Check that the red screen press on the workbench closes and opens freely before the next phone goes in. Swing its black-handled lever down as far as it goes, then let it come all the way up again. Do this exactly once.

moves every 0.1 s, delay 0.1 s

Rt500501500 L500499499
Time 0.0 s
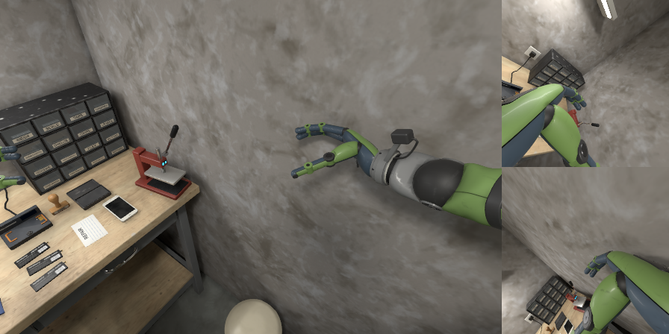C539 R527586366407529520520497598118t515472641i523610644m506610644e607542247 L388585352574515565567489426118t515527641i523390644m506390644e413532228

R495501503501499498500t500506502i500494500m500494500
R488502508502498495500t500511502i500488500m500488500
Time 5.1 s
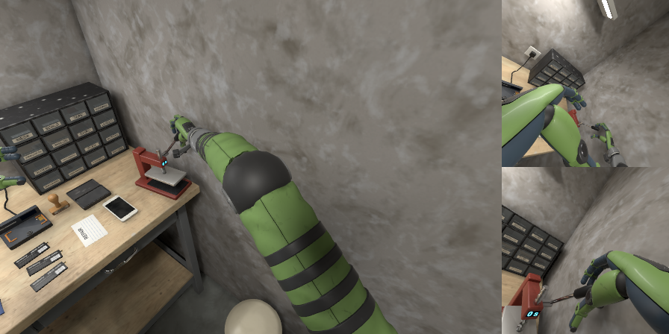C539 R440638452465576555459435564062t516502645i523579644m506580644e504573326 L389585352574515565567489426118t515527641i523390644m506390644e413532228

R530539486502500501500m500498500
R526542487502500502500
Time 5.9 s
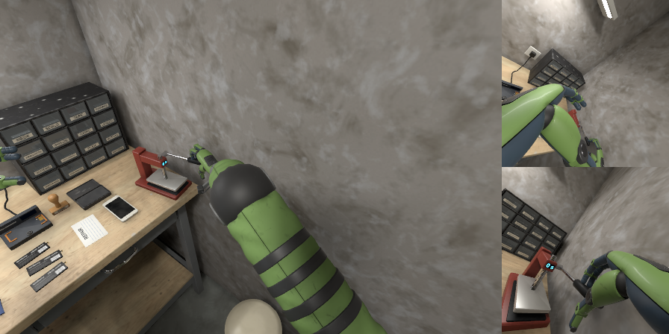C539 R454664446463572558461431561062t516502645i523580644m506580644e499581328 L389585352574515565567489426118t515527641i523390644m506390644e413532228

R500521499501501500500
R500517500m500501500
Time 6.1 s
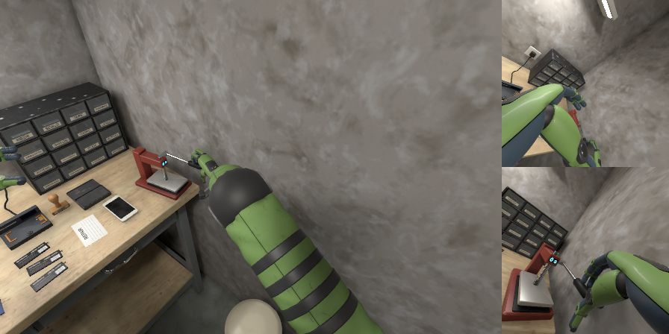C539 R454668446462572559461430560062t516502645i523580644m506578643e498584329 L389585352574515565567489426118t515527641i523390644m506390644e413532228

R500512500i500498500
R501507500500500500500i500497500
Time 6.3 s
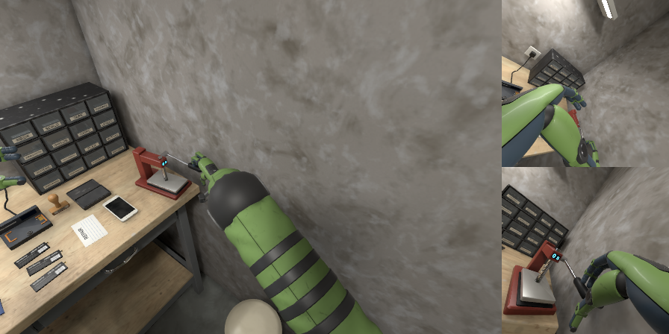C539 R454671446462571560462430560062t516502645i523581644m506578643e497586330 L389585352574515565567489426118t515527641i523390644m506390644e413532228

Rm500500501
Ri500495500
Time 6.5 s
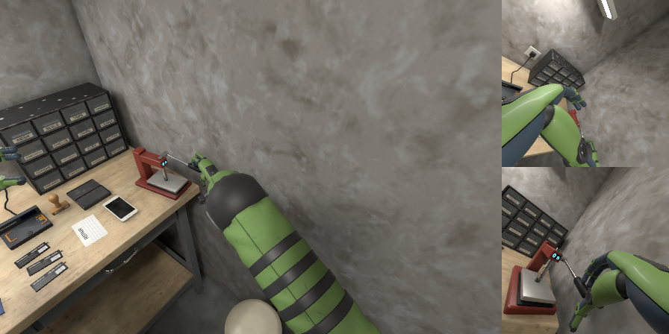C539 R453671446462570560462429559063t516502645i523582644m506580643e497587331 L388585352574515565567489426118t515527641i523390644m506390644e413532229

hold
Ri500494500
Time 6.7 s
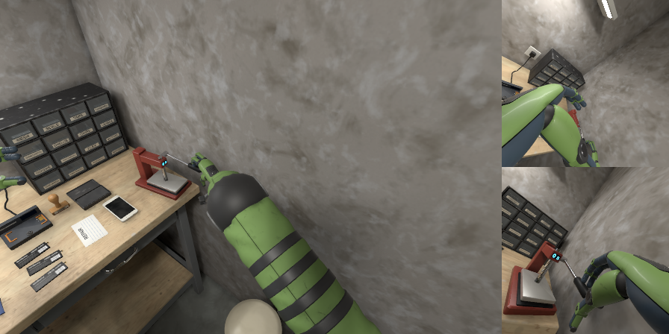C539 R453671446461570561463428559063t516502645i523582644m506580644e497588331 L388585352574515565567489426118t515527641i523390644m506390644e413532229

R501500499t500494499i499501500m500506500
R502489498497500498500t500488498i499508501m500514500
R502476498t499485500i499515500m500518499e505480491
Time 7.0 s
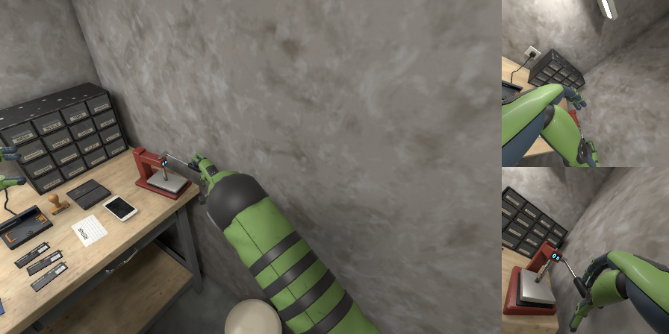C539 R453671446461570561463428559065t515502645i523582644m506581644e497588331 L388585352574515565567489426118t515527641i523390644m506390644e413532229

R501460499497500498500t500482498i500522499m500517499e508471488
R498453499497500498500t500483498i500525498m500516500e508469486
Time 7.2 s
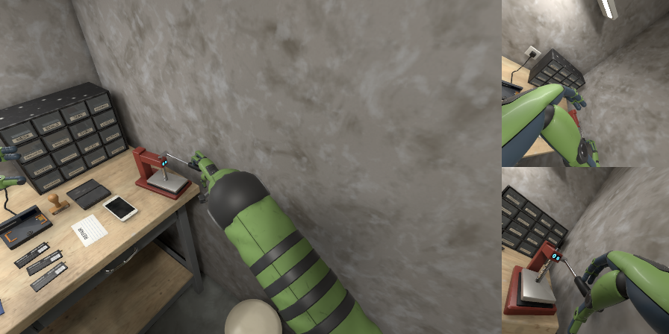C539 R454669446462571559462430560084t515492644i523590644m506592644e498585329 L388585352574515565567489426118t515527641i523390644m506390644e413532228

R493452500497500498500t500484495i500523497m500513500
R488454503497500498500t500490497i500517498
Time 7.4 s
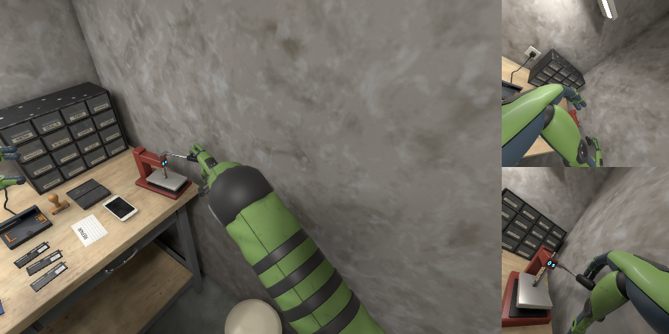C539 R454662446463572558461431561107t515482644i523606643m506602644e499580327 L389585352574515565567489426118t515527641i523390644m506390644e413532228

R483456506
R479458508498500499500i500497501
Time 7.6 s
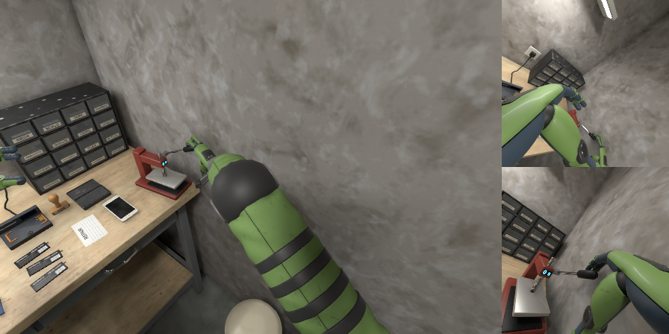C539 R452655446464574557460432562118t515474641i523620641m506610644e500576325 L389585352574515565567489426118t515527641i523390644m506390644e413532228

R476462509498500499500i500489502
R475467509498500499500i500488502
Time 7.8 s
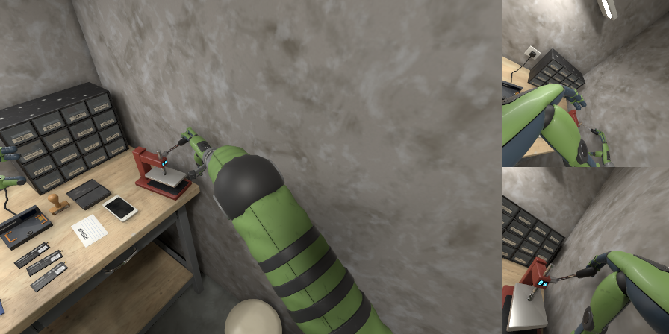C539 R449648447464575556460433563118t515472641i523622641m506611644e502573324 L389585352574515565567489426118t515527641i523390644m506390644e413532228

R475473509498500499500i500491502
R477479508499500499500
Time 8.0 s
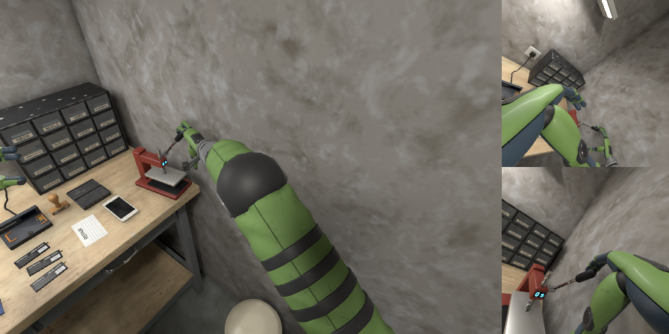C539 R444643449465576555460435564118t515472641i523614643m506611644e503572324 L389585352574515565567489426118t515527641i523390644m506390644e413532228

R480483507499500499500i500499501
R486481504
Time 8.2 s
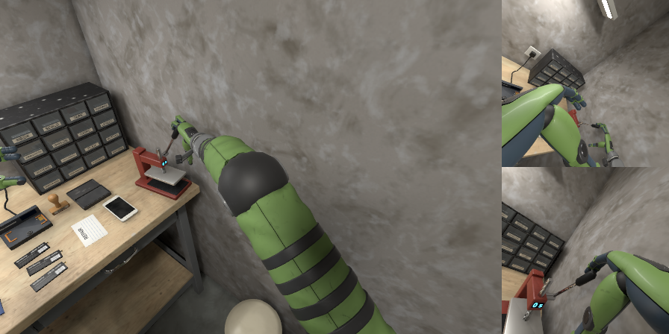C539 R440639451466577554459436565118t515472641i523610644m506611644e503572325 L389585352574515565567489426118t515527641i523390644m506390644e413532228

R495474500
R507466492
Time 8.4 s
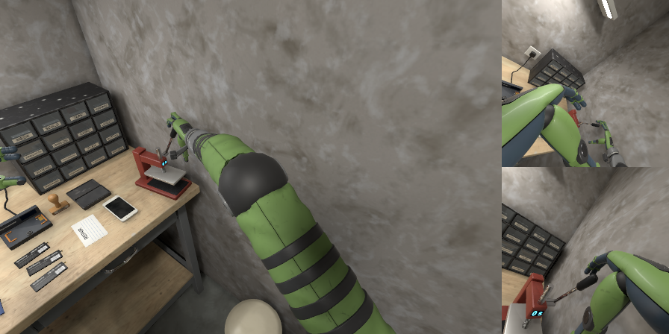C539 R437637452466577554459436565118t515472641i523610644m506611644e503573326 L389585352574515565567489426118t515527641i523390644m506390644e413532228

R520460483
R531460472e522457474
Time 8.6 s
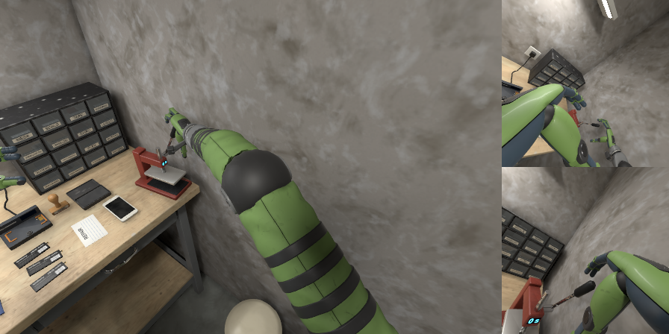C539 R437632451466577554459436565118t515472641i523610644m506611644e505571325 L389585352574515565567489426118t515527641i523390644m506390644e413532228

R538464464e524453467
R541472457e523454462
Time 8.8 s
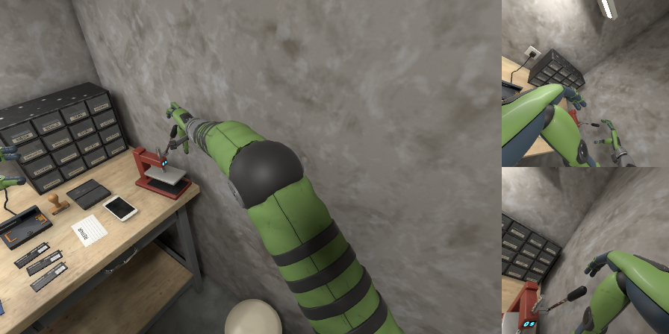C539 R441625448466577554459436565118t515472641i523610644m506611644e509564321 L389585352574515565567489426118t515527641i523390644m506390644e413532228

R541480452
R537489454
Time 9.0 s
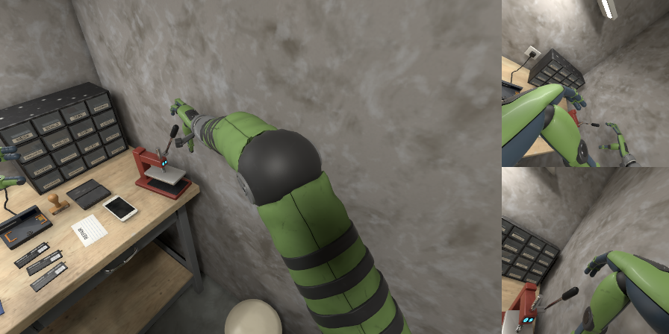C539 R447620442466577554459436565118t515472641i523610644m506611644e512556315 L389585352574515565567489426118t515527641i523390644m506390644e413532228

R529495460
R520499472
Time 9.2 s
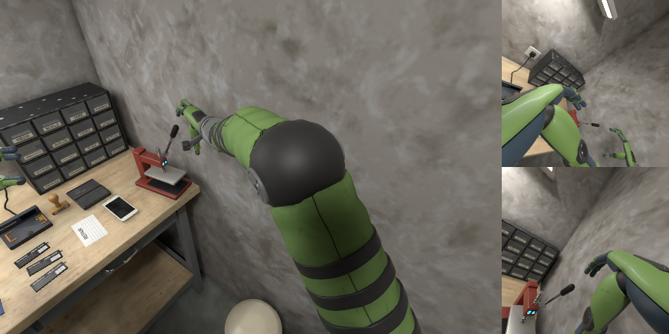C539 R454617434466577554459436564118t515472641i523610644m506611644e516549309 L388585352574515565567489426118t515527641i523390644m506390644e413532228

R511500484
hold
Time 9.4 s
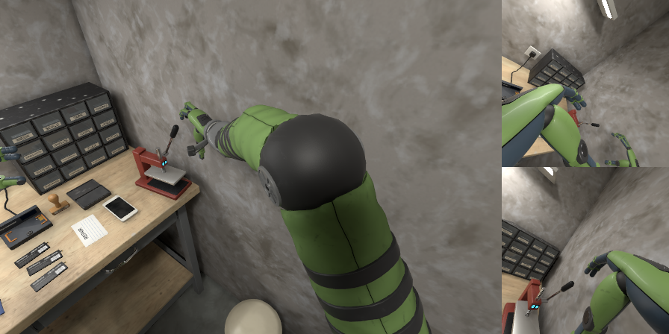C539 R457617429466577554459436565118t515472641i523610644m506611644e518546305 L388585352574515565567489426118t515527641i523390644m506390644e413532228

hold
hold
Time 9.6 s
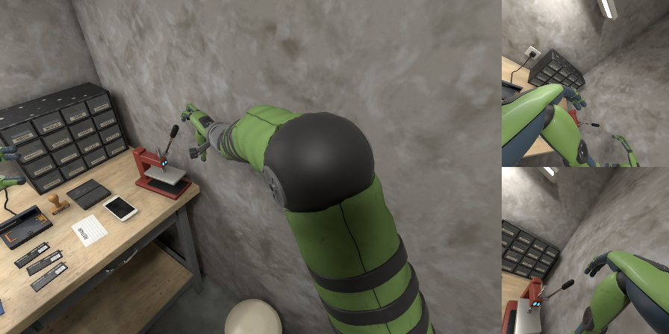C539 R458617427466577554459436565118t515472641i523610644m506611644e518545304 L388585352574515565567489426118t515527641i523390644m506390644e413532228

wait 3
R501498499
hold
hold
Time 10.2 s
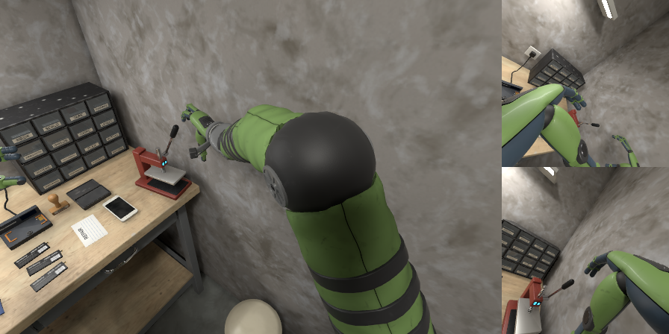C539 R459617427466577554459436565118t515472641i523610644m506611644e519545304 L388585352574515565567489426118t515527641i523390644m506390644e413532228

hold
R501499499
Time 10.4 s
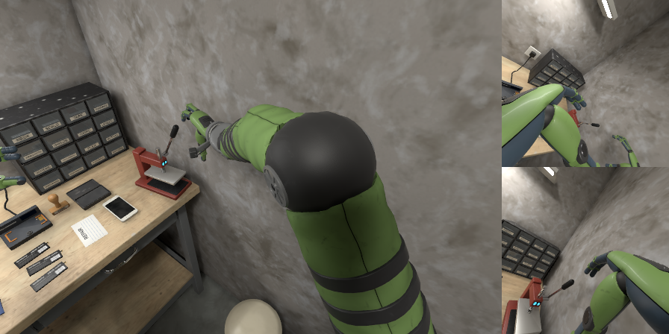C539 R458617427466577554459436565118t515472641i523610644m506611644e519545304 L388585352574515565567489426118t515527641i523390644m506390644e413532228

hold
hold
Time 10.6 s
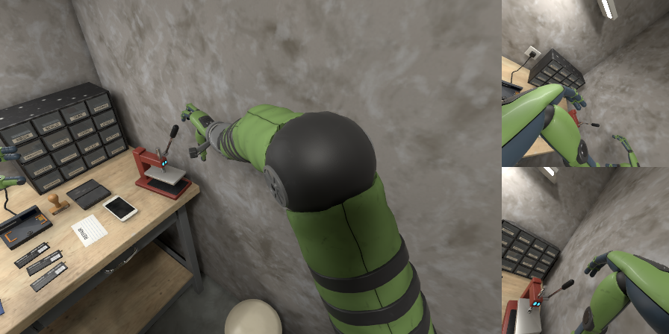C539 R458617427466577554459436565118t515472641i523610644m506611644e519545304 L388585352574515565567489426118t515527641i523390644m506390644e413532228

hold
hold
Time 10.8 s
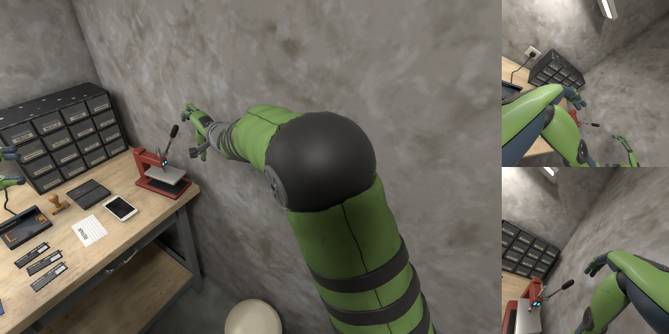C539 R458617427466577554459436565118t515472641i523610644m506611644e519545304 L388585352574515565567489426118t515527641i523390644m506390644e413532228

hold
hold
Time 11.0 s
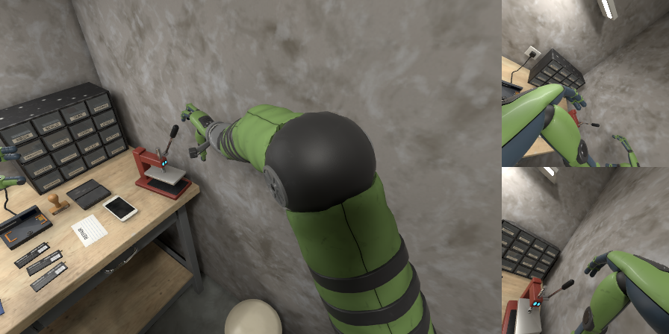C539 R458617427466577554459436565118t515472641i523610644m506611644e519545304 L388585352574515565567489426118t515527641i523390644m506390644e413532228

done
